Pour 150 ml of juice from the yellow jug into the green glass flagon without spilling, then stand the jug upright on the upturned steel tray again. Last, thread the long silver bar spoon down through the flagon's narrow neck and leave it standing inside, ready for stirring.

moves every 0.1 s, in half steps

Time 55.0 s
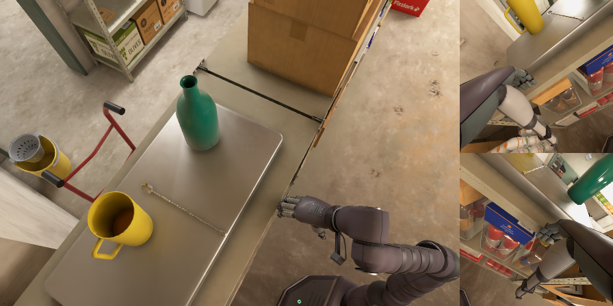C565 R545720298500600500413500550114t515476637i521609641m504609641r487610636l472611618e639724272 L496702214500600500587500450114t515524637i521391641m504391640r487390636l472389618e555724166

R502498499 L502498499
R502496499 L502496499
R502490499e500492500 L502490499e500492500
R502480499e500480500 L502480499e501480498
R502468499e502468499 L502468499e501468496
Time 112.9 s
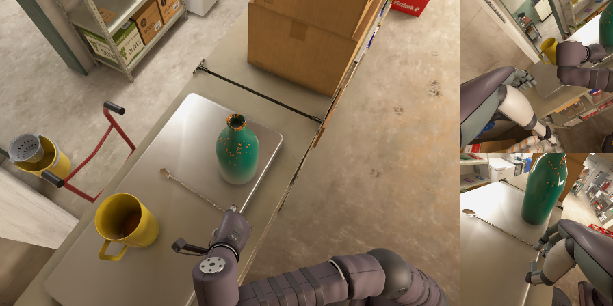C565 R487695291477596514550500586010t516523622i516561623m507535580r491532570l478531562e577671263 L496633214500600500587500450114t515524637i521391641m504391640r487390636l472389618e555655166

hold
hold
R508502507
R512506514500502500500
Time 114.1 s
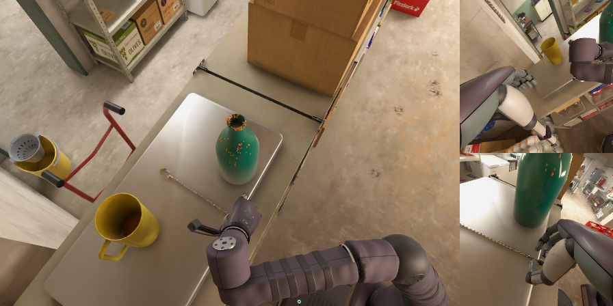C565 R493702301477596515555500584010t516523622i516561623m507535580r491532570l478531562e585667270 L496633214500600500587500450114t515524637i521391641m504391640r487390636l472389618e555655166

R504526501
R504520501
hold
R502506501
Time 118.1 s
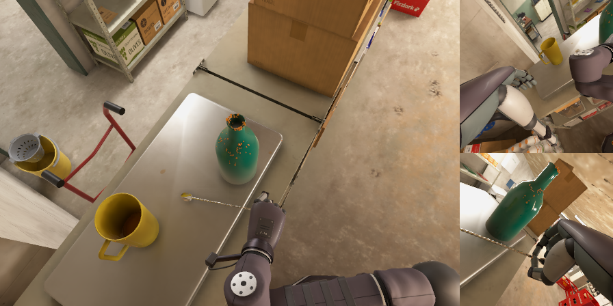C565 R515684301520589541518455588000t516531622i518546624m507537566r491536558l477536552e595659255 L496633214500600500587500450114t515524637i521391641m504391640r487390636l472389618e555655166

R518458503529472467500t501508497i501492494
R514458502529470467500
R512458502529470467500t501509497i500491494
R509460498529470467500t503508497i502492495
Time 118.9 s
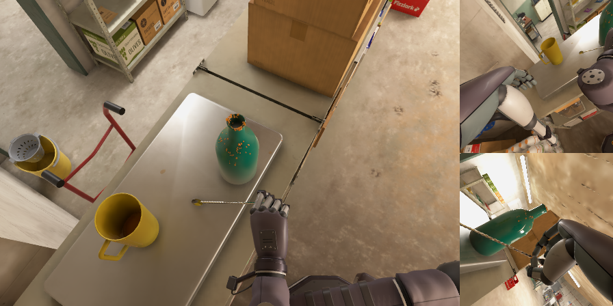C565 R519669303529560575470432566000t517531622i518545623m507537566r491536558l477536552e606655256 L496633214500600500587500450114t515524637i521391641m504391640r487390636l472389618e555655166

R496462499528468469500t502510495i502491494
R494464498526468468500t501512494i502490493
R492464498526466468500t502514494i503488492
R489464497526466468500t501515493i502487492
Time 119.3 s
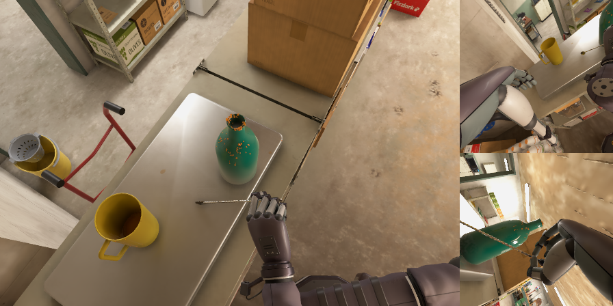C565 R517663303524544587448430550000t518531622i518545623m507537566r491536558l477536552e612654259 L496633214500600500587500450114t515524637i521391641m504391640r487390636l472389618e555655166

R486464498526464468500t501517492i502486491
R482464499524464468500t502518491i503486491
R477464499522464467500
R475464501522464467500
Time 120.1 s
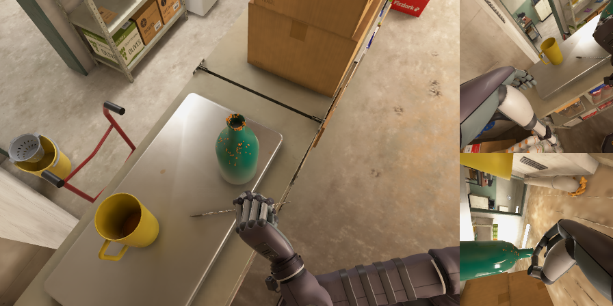C565 R508652304499517599416447508000t517534621i518543622m507537566r491536558l477536552e623653267 L496633214500600500587500450114t515524637i521391641m504391640r487390636l472389618e555655166

R473462498517460470500
R475442499517460472500t501513494i502490493m500501499r500501499l500500499
R476418495519458472500t500507497i501495496m500501497r500501497l500501498
R481388494518460474500t500502499i500500499m500501497l500501498
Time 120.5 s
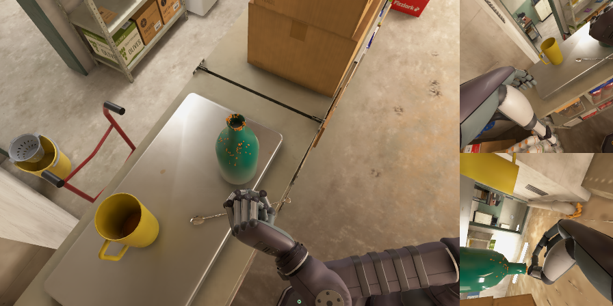C565 R502644304481509598409462486000t517534621i518543622m507538564r491537556l477536551e629654270 L496633214500600500587500450114t515524637i521391641m504391640r487390636l472389618e555655166

R485368493517464478500t500499499i500502500m500499500r499500500l500500501
R492354493513470483500i500502500m500498504r500499504l500498503
R497348495512476487500m500498506r500498505l501498504
R505346497512480489500t500503499i500498499m500499506r500498505l501498504
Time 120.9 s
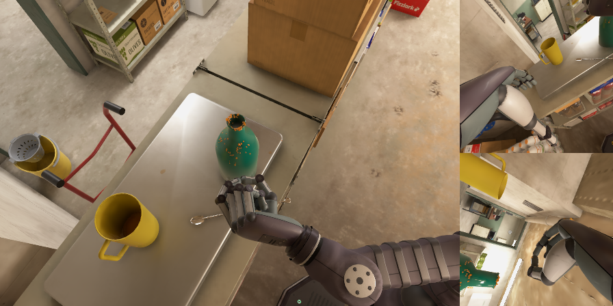C565 R499623303466505594409474468000t517532621i518546622m507536567r491536559l477535553e630654271 L496633214500600500587500450114t515524637i521391641m504391640r487390636l472389618e555655166

R513346500513482491500t501509496i502492495
R521348506512484495500t501514494i503487492m500500501r500500501l499500500
R530350511511484497500t501509496i500492495m500501496r500501497l499501497
R539354522513486498500t501503499i499498499m500501496
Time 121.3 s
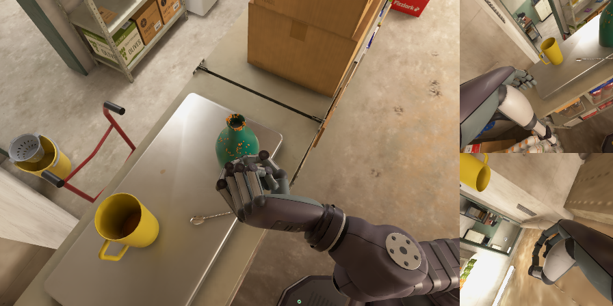C565 R501600304458502591411479459000t517535620i520544621m507536569r491535561l477535554e625653267 L496633214500600500587500450114t515524637i521391641m504391640r487390636l472389618e555655166

R548360529513488498500t501498501i499502501m500501497r500501497l500501498
R558374543513490498500
R565392553513490498500t500498500m500499502r500499502l500499502
R569426561513492498500t500502499i500498499m500499504r500498504l501498504
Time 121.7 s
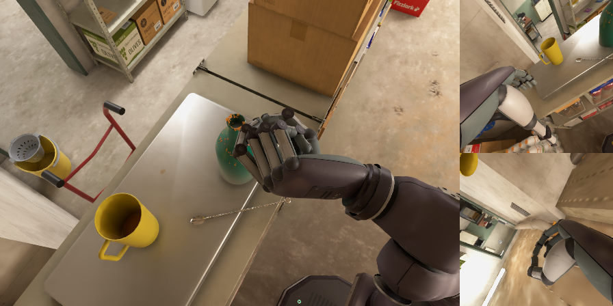C565 R508580309452497588414483452000t517532621i519546622m507537567r491536558l477535552e616654264 L496633214500600500587500450114t515524637i521391641m504391640r487390636l472389618e555655166

R568458564t500508496i501492495m500499504
R563482563509498498500t501514494i502488492m500500501r500501500l500501500
R556492557t501510496i501491494m500501497r500501497l500501497
R544496547504502499500t501505498i501496497r500501497
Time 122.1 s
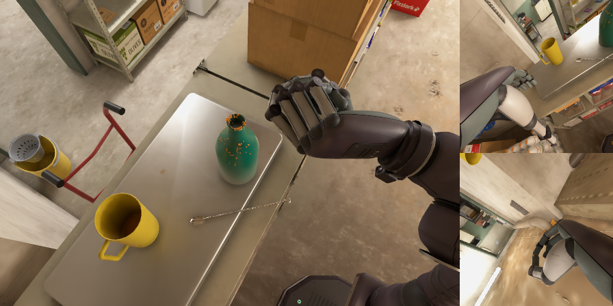C565 R517575319450493586415487450000t516534620i518544621m507537569r491535560l477535554e618654267 L496633214500600500587500450114t515524637i521391641m504391640r487390636l472389618e555655166

R533498535t501500500i501500500m500501497r500501497l500501497
Rt501497500i500503501m500501497
Rm500500501r500500501l500500501
R508500502t500499501m500499504r500499503l500499503
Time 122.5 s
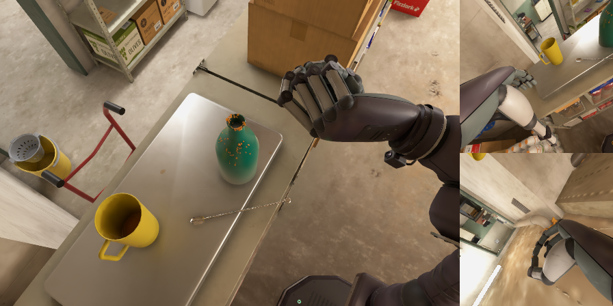C565 R520575323451492587414487450000t517532620i519547622m507538566r491536558l477535552e620654268 L496633214500600500587500450114t515524637i521391641m504391640r487390636l472389618e555655166

Rt500506498i501494497m500498505r500498504l500498504
Rt501512495i502488493m500499502r500499502l500499502
Rt500502501i499502502m499499511r501497510l500497508
Rt500501501m499499510r500499507l500499506
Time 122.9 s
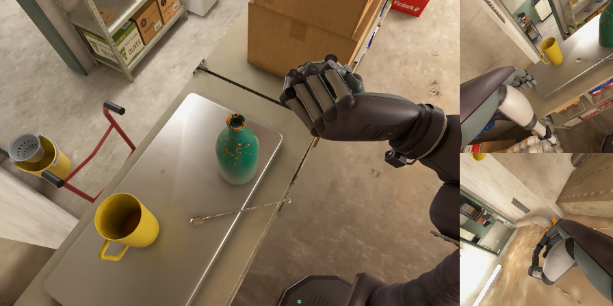C565 R521575323451492587414487450000t517534620i518545621m507535572r491533564l478533557e621654269 L496633214500600500587500450114t515524637i521391641m504391640r487390636l472389618e555655166

Rt501497504i499510506r500499507l500499506
Rt501483515i498523514m499506527l500500502
Rt500459520i499545518m498530551
Rt497448511i504544512m499557554
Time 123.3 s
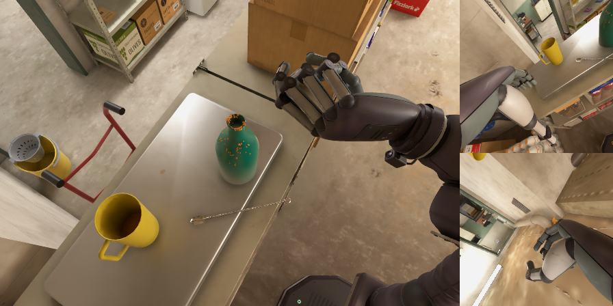C565 R521575323451492587414487450013t518523632i516565634m506537597r491532570l478532563e621654269 L496633214500600500587500450114t515524637i521391641m504391640r487390636l472389618e555655166

Rt500464501i506531503m501564531
Rt499483496i506519499
Rt499494498m501520500
Ri502504499
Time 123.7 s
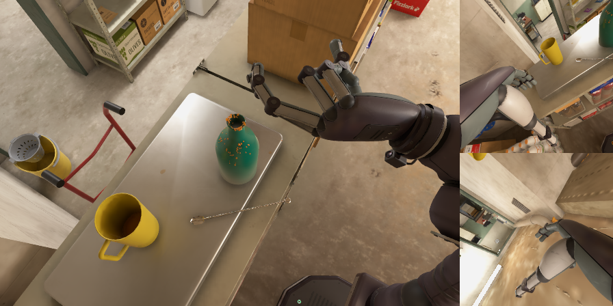C565 R521575323451492587414487450114t516477638i523610641m506607641r491532570l478532563e621654269 L496633214500600500587500450114t515524637i521391641m504391640r487390636l472389618e555655166

hold
hold
R506504495498502501500t500518503i500488500m500488500
R509510492493506502500i500487500
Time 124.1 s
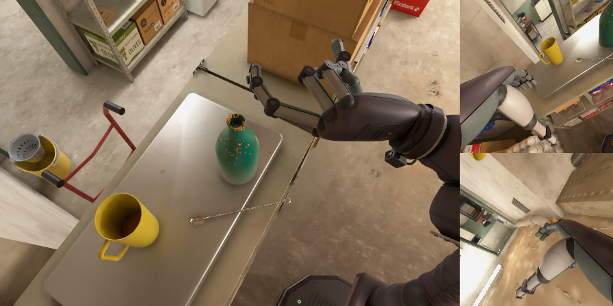C565 R521575323451492587414487451111t515480639i524607641m506606641r491532570l478532563e621654269 L496633214500600500587500450114t515524637i521391641m504391640r487390636l472389618e555655166

R512524487486510504500t500515501i500489500m500489500
R516536482481516509500t500508499i500489499m500489499
R521550479474520511500t500508500i500489500m500488500
R524560476467524513500t500512500i500488500m500488500
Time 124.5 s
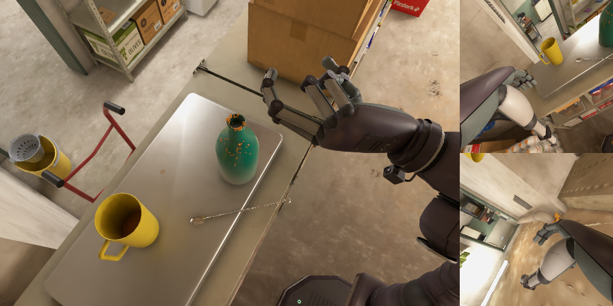C565 R523580322457499590411480458076t515498640i524589640m506589640r491532570l478532563e628654270 L496633214500600500587500450114t515524637i521391641m504391640r487390636l472389618e555655166

R526568475462528514500t500511500i500488500m500488500
R527572473460530515500t500509500i500488500m500488500
R529572473460530515500t500506500i500488500m500488500
R529572473460530515500t500504500i500488500m500488500
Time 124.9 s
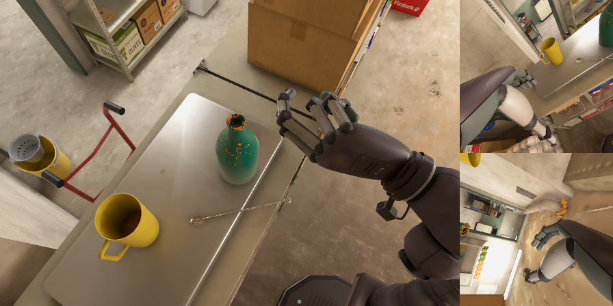C565 R527592318471515594408468476048t515511640i524574641m506573641r491532570l478532563e634654272 L496633214500600500587500450114t515524637i521391641m504391640r487390636l472389618e555655166

R531572474460530515500t500504500i500489500m500495500
R528572475460532515500t500505500i500495500m500495500
R528572475460532515500t500506500i500497500m500496500
R528572475460532515500t500498499i500498499m500497499
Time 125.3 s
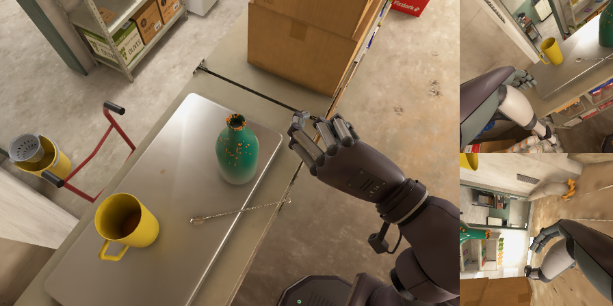C565 R532604315484533593409458499033t515517640i524564641m506565641r491532570l478532563e636655272 L496633214500600500587500450114t515524637i521391641m504391640r487390636l472389618e555655166

R528574477460530515500t501507498i499494498m500494498r500500498l500500498
R530574478460530515500t500504500i500498500m500498500r500500499l500500499
R527574479460530515500t501513498i499496499m500495498r500500498l500500498
R525574480460532515500t499500501i500503501m501503501r500500501l500500501
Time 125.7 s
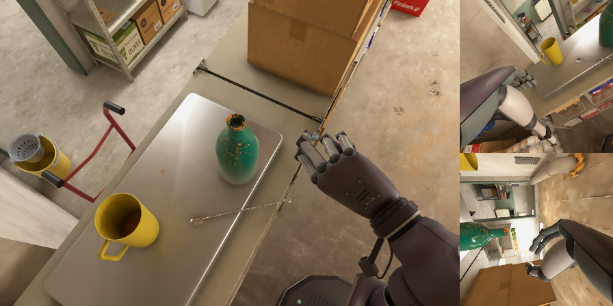C565 R536617311494551586415453522022t516523639i523560640m506560639r491532569l478532561e637654272 L496633214500600500587500450114t515524637i521391641m504391640r487390636l472389618e555655166

R521576485460532515500
R516578488460532515500
R513578491460530515500t500498500
R509580492458530515500
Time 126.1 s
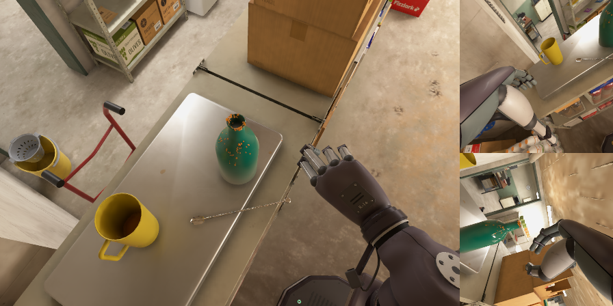C565 R539630309502568574424453545027t515521640i523563640m507563640r491532570l478532562e636654271 L496633214500600500587500450114t515524637i521391641m504391640r487390636l472389618e555655166

R504582495459530513500
R499584498459530513500
R495586503461532513500
R492586506460532515500
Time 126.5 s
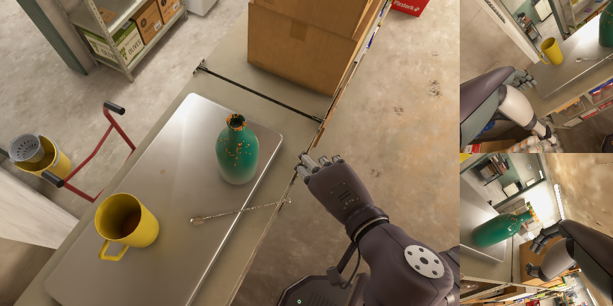C565 R539643307507582557436460566028t515520639i523563640m507563640r491532570l478532562e634654271 L496633214500600500587500450114t515524637i521391641m504391640r487390636l472389618e555655166

R487588509460532515500
R483590509460530515500
R480590511460530515500
R478592512460530515500
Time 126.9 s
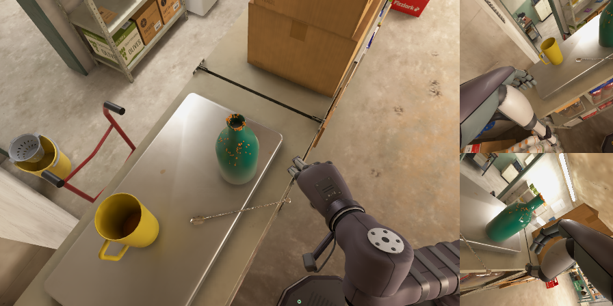C565 R536658308508593537451471582028t515520639i523563640m507563640r491532570l478532562e631654271 L496633214500600500587500450114t515524637i521391641m504391640r487390636l472389618e555655166

R477592514460530515500
R477594514460530515500
R477594514462528516500
R479596515464526514500
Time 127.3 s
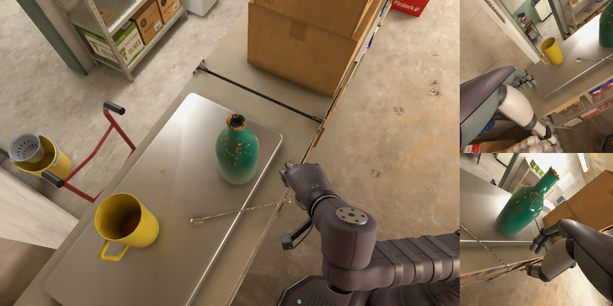C565 R532672309505599516467487593028t515520639i523563640m507563640r491532570l478532562e628654271 L496633214500600500587500450114t515524637i521391641m504391640r487390636l472389618e555655166

R481592513472522510500e490500499
R484586512479516508500
R485578508486510504500
R488570507493506504500
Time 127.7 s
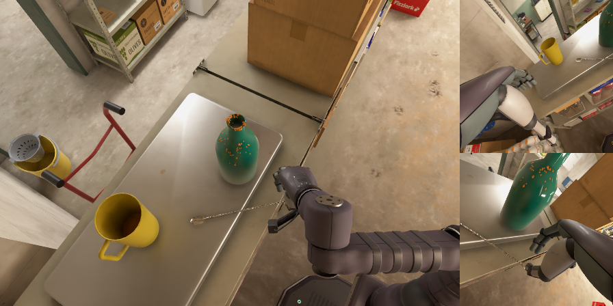C565 R529686310501600502477498597028t515520639i523563640m507563640r491532570l478532562e627654271 L496633214500600500587500450114t515524637i521391641m504391640r487390636l472389618e555655166

R490558505
R494546505498502501500
R498528501
hold
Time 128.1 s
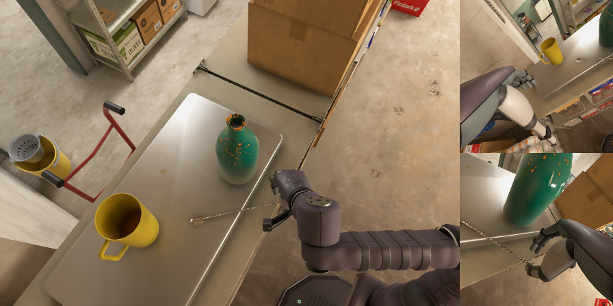C565 R527694311500600500478500598028t515520639i523563640m507563640r491532570l478532562e626654271 L496633214500600500587500450114t515524637i521391641m504391640r487390636l472389618e555655166

hold
hold
hold
hold
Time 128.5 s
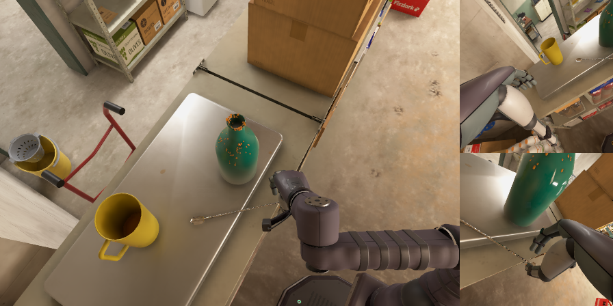C565 R527695311500600500478500598028t515520639i523563640m507563640r491532570l478532562e626654271 L496633214500600500587500450114t515524637i521391641m504391640r487390636l472389618e555655166

hold
hold
R501498498
hold
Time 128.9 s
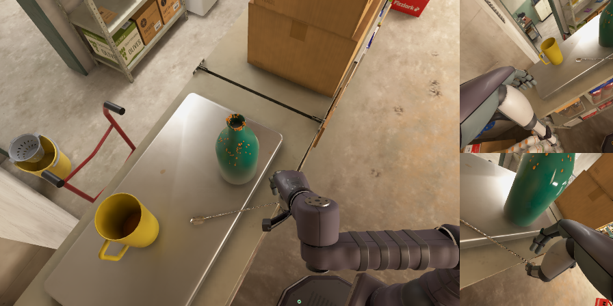C565 R527695311500600500478500598028t515520639i523563640m507563640r491532570l478532562e626654271 L496633214500600500587500450114t515524637i521391641m504391640r487390636l472389618e555655166

hold
hold
R502506499t500504500i500497500m500496500
R504514499i500499500m499498500r500500499
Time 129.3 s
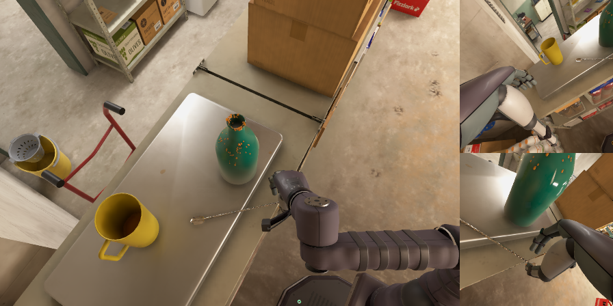C565 R527695311500600500478500598026t515521639i523562640m507563641r491532570l478532562e626654271 L496633214500600500587500450114t515524637i521391641m504391640r487390636l472389618e555655166

R506526500i500498500m500497500r501500500
R506534500t500503499i500498499m500498499r500500499
R506534500t500499500i501500500m500499500r500500501
R504530499t500503500i500499500m500499500r499500500
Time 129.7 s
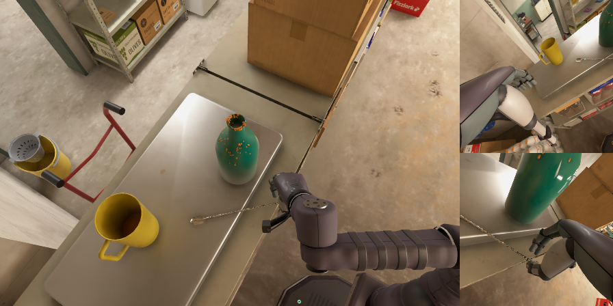C565 R527699311500600500478500598019t515525639i523560640m507559640r491532569l478532562e627654272 L496633214500600500587500450114t515524637i521391641m504391640r487390636l472389618e555655166

R504524499t500506499i500497499m500497499r500501497l500501497
R502518499t500499500i500499500m500501500r500500501l500500501
R502512499i500501501m500501501r500500501
Rt500496501l500499502
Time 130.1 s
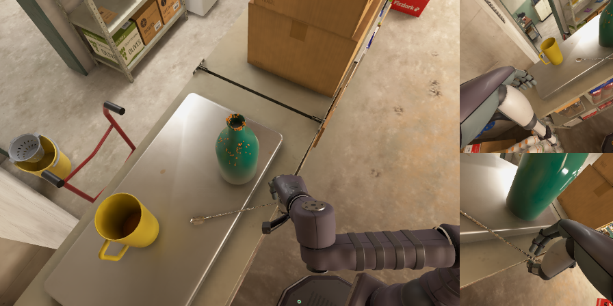C565 R528703311500600500478500598017t515527639i524558640m506559640r491532569l478532562e628654272 L496633214500600500587500450114t515524637i521391641m504391640r487390636l472389618e555655166

hold
hold
Rt500505500i500494500m500494500
hold
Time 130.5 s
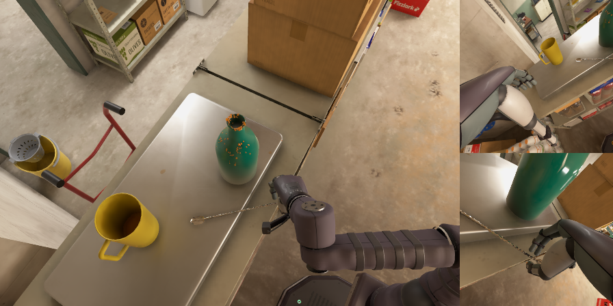C565 R528704311500600500478500598018t515525640i524558641m506558641r491533570l478531563e628654272 L496633214500600500587500450114t515524637i521391641m504391640r487390636l472389618e555655166

Rt500505500i500494499m500494499
Rt500504500i500494499m500494499
Rt500504500i500495500m500495500
Rt500504500i500496500m500495500
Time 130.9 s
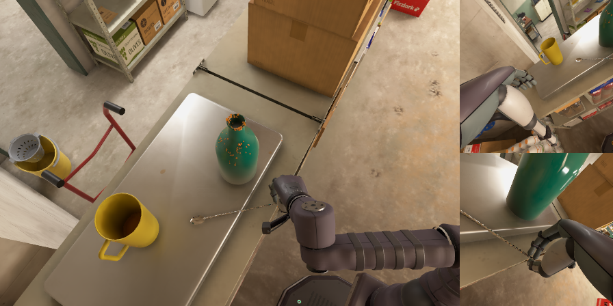C565 R528704311500600500478500598003t515532640i524550640m506550640r491533570l478531563e628654272 L496633214500600500587500450114t515524637i521391641m504391640r487390636l472389618e555655166

Rt500504500i500496500m500496500
Rt500502499i500499499m500499499l500500499
Rt500506498i499498499m499498498r500500497l500501497
Rt501509497i499497498m499497497r500500496
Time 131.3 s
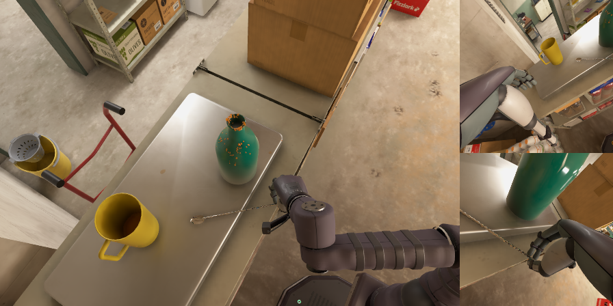C565 R528704311500600500478500598001t515533639i524549640m506548640r491533569l478532562e628654272 L496633214500600500587500450114t515524637i521391641m504391640r487390636l472389618e555655166

Rl500501497
Rt501508498i499496499m500496499r500501496l500501497
Rm500496499l500501497
Rr500501497l500501497
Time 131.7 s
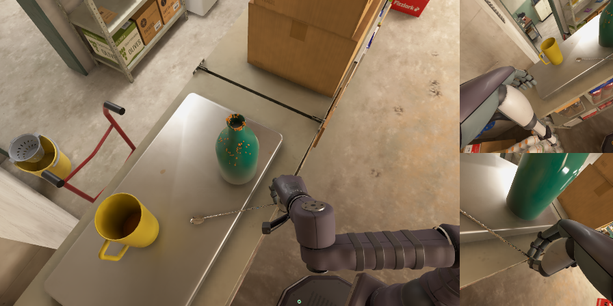C565 R528704311500600500478500598000t516537638i523547640m506546640r491533564l478533557e628654272 L496633214500600500587500450114t515524637i521391641m504391640r487390636l472389618e555655166

Rt500506499i499497499m500497499r500501497l500501497
Rm500497499r500501497l500501497
Ri499496499r500501497l500501497
Rt500506498m500496498r500501497
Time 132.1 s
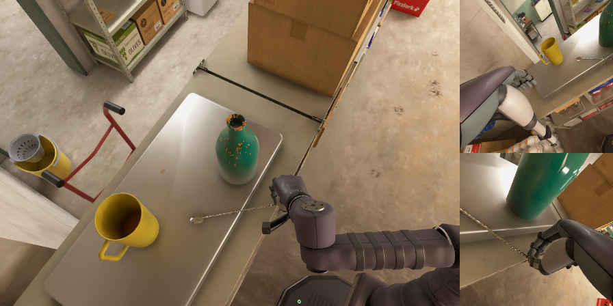C565 R528704311500600500478500598000t515538639i523547640m506545640r491535560l478535553e628654272 L496633214500600500587500450114t515524637i521391641m504391640r487390636l472389618e555655166

Rr500501498l499501498
Ri499496498r500501499
hold
hold
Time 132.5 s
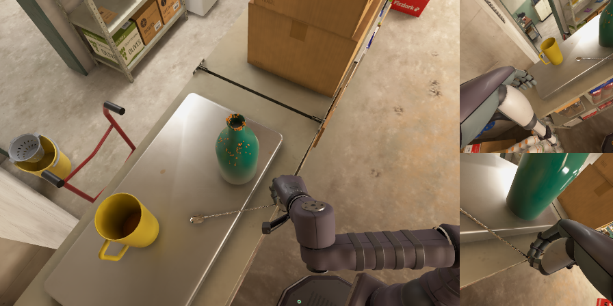C565 R528704311500600500478500598000t515538639i523546640m506545640r491536558l477536552e628654272 L496633214500600500587500450114t515524637i521391641m504391640r487390636l472389618e555655166

R502494499
R502490499
R502488499
R502488499m500497499l500500501
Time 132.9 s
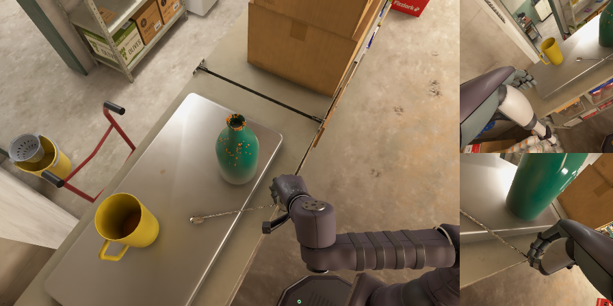C565 R528703311500600500478500598000t515538639i523546640m506545640r491536558l477536552e628654272 L496633214500600500587500450114t515524637i521391641m504391640r487390636l472389618e555655166

Rt500500499i500502500m500503500r500498504l501498504
Rt500491500i501509500m500510500r500498506l501498505
Rt500488501i502512500m500513501r501496509l501497508
Ri500510500m500510501r500498508l500498507
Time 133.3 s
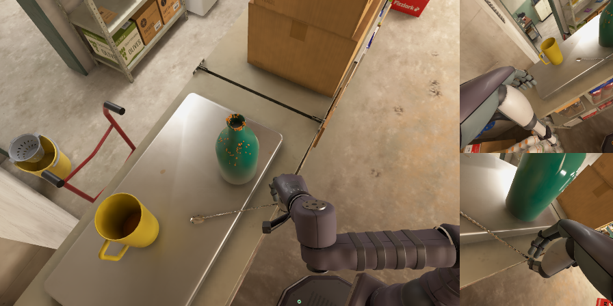C565 R528702311500600500478500598009t515530639i524554640m506554640r491533564l478533558e628654272 L496633214500600500587500450114t515524637i521391641m504391640r487390636l472389618e555655166

Rr500499506l500499505
hold
Rt500499500
R502496499t500494500i500505500m500506500
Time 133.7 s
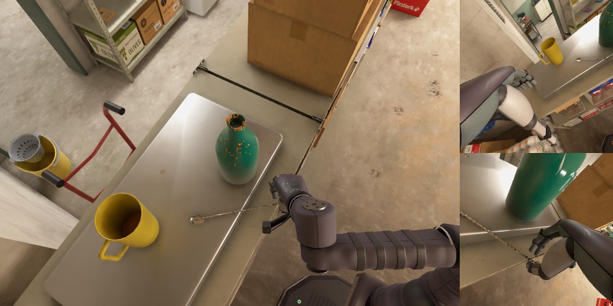C565 R528702311500600500478500598019t515525640i524559640m506559641r491532570l478532562e628654272 L496633214500600500587500450114t515524637i521391641m504391640r487390636l472389618e555655166

R502492499499500504500
R502486499499500510500
R505478497497500516500
R507472498496500522500
